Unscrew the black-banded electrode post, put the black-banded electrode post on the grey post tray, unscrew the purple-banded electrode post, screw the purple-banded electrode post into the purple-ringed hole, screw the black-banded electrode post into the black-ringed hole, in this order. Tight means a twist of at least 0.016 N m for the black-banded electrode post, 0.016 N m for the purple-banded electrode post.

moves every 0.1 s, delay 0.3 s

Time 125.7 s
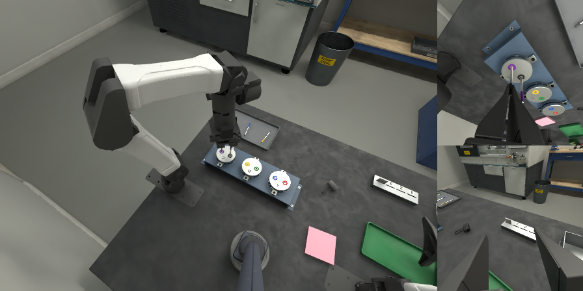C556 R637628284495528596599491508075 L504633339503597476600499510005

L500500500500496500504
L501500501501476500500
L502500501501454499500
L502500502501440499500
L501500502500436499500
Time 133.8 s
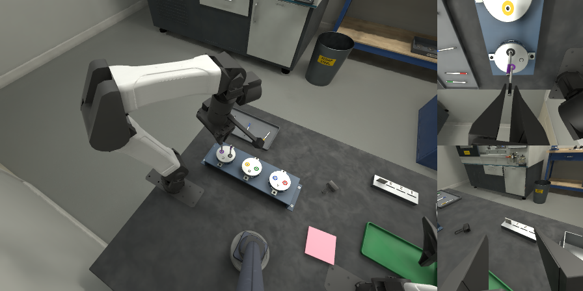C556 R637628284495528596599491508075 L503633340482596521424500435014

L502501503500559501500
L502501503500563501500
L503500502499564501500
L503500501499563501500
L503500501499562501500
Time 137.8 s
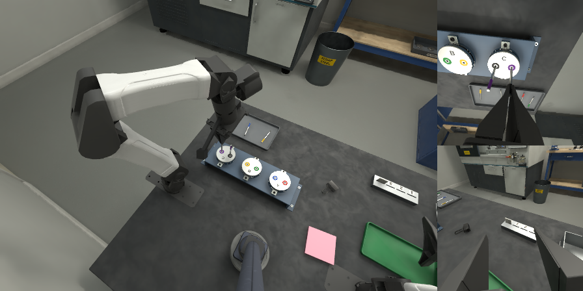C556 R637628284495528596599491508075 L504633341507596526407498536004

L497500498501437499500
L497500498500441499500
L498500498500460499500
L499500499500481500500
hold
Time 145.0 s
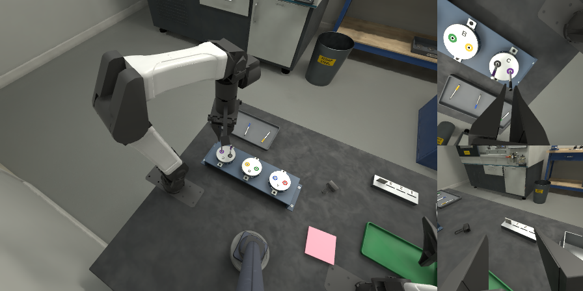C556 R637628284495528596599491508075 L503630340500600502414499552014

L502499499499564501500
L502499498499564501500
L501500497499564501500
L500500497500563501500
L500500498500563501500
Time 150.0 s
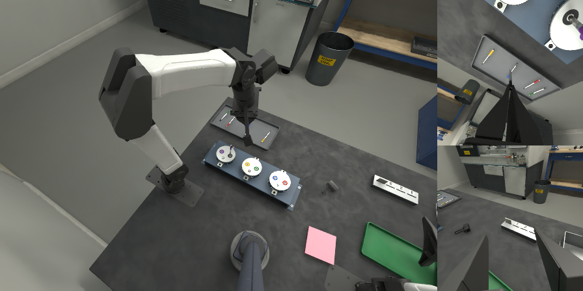C556 R637628284495528596599491508075 L529634362525587542406511533004

L506517506506506501500
L501510502503502501500
hold
L500501501501500500500
hold
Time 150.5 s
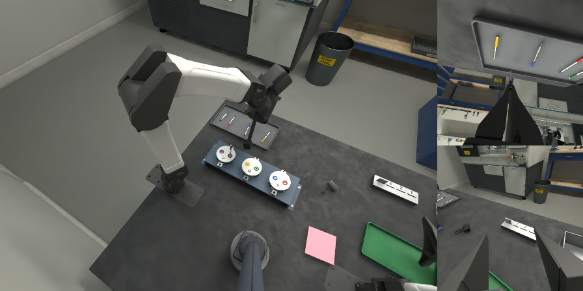C556 R637628284495528596599491508075 L539642370534576555417496556004

hold
L501506505501500499509
L501512508500499499500
L500513504497499501500
L498511498494499503500
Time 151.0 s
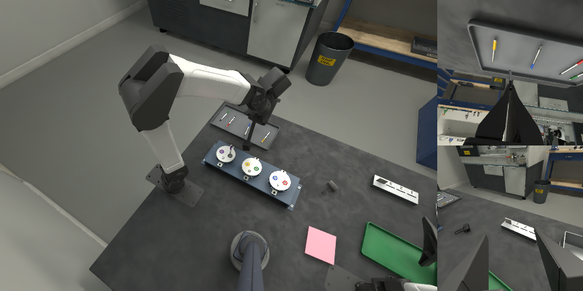C556 R637628284495528596599491508075 L538642370533576556417496556004

L497511494492499504509
L496512493492500505500
L496512493492500505500
L496513493491500505500
L496514494491500505500
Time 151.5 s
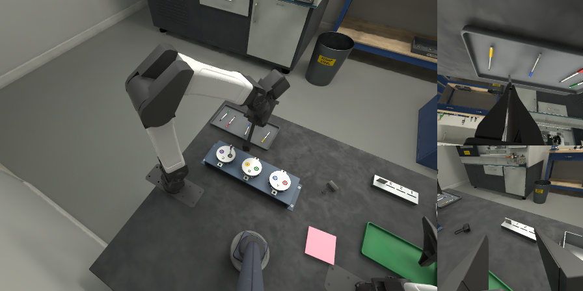C556 R637628284495528596599491508075 L538648370530581551416497555005

L497514495491500505500
L498513496492500505500
L498512497493500504500
L498510498495500503500
L499507498496500503500
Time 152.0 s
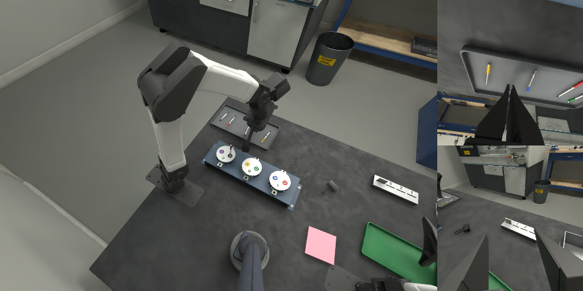C556 R637628284495528596599491508075 L536654368523589539417497556005

hold
L499502499
hold
hold
L499501499499500500511
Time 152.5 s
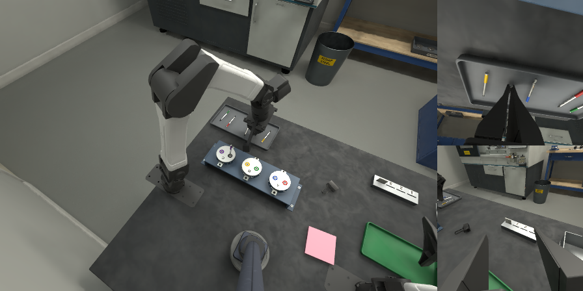C556 R637628284495528596599491508075 L536657368520592534417497556005

hold
hold
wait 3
L500486498499503501500
L500472496500507502500
L498461493500516506500
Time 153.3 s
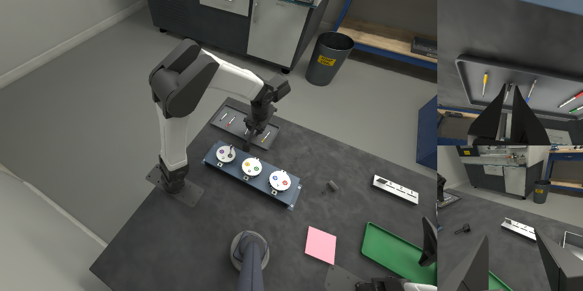C556 R637628284495528596599491508075 L536657368520592534417497556016

L493460488499526510503
L488465484498535512500
L485472481498540513500
L484478480498542512500
L485480480498543511500
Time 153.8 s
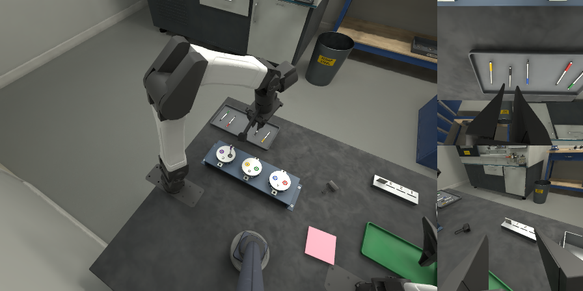C556 R637628284495528596599491508075 L534642364519594527438490578019

L485483480497543510500
L484485480497543509500
L484487479497543507500
L484488480497544506500
L484491480496544505500
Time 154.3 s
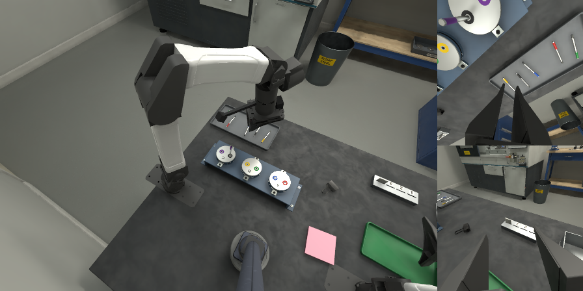C556 R637628284495528596599491508075 L527633355515598512505487599019

L485493480495544503500
L485495480495544502500
L485496480495544500500
L485497480495544499500
L485497480494543498500
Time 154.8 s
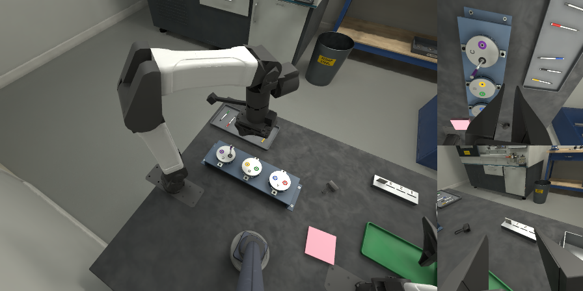C556 R637628284495528596599491508075 L520629346511599496570495571019

L486498482494540497500
L487498485494534496500
L490499488496527497500
L493499491497519497500
L496500494498511498500
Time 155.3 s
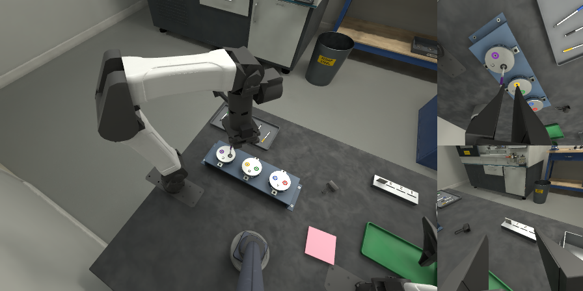C556 R637628284495528596599491508075 L513628338508598482599495514019

hold
hold
hold
L499510499498500503497
L500519499497500505496
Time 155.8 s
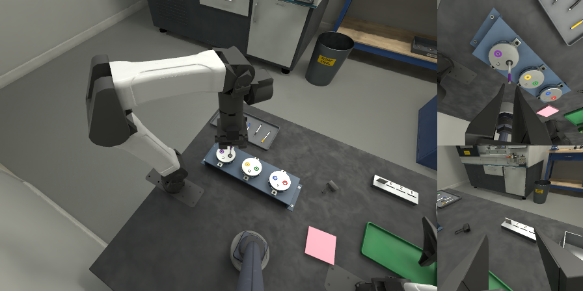C556 R637628284495528596599491508075 L512627336507597478600492496019

L500520499497500505500
L500514499498500503500
L500508499
hold
L501501499499500500500
hold
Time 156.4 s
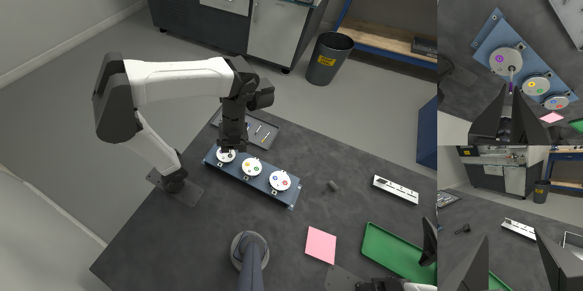C556 R637628284495528596599491508075 L511634335501597476600498497015

L502500499499500500495
hold
L501500500500500500497
hold
L500500500500499500497
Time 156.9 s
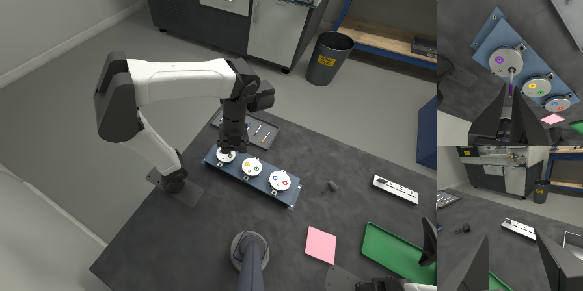C556 R637628284495528596599491508075 L511634335500597475600499497009

hold
L500500500500496500500
L501500500500477499504
L502500500500455499500
L502500501500441499500
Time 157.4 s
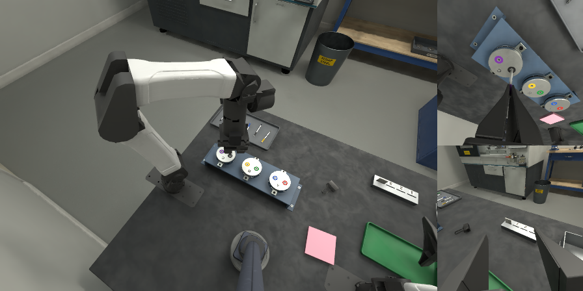C556 R637628284495528596599491508075 L511634335501597475600499498004

L502499502500436499500
L502499502500436499500
L502500502500437498500
L502500502501437498500
L501499503501436498500
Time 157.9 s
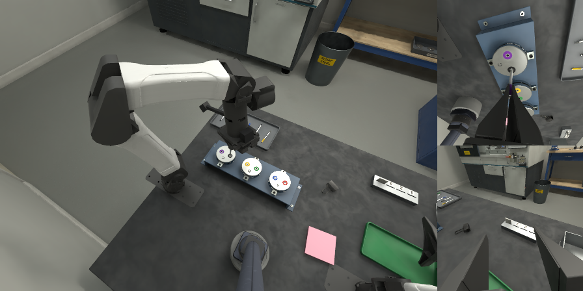C556 R637628284495528596599491508075 L512634336518597484572498569004

L501499503500436498500
L501499502501436497500
L500499501501436497500
L499500502501436498500
L499500502501437498500
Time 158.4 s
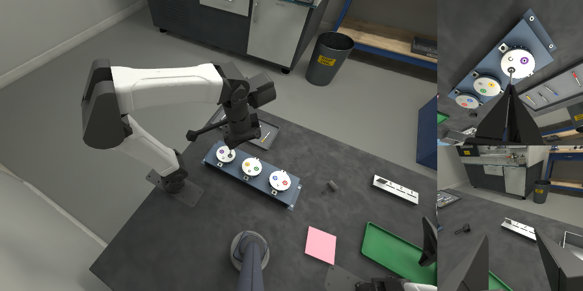C556 R637628284495528596599491508075 L511634337524597508477497597004

L499499501501436499500
L498499501501437499500
L498499500501438499500
L498499500501438499500
L498499499501441499500
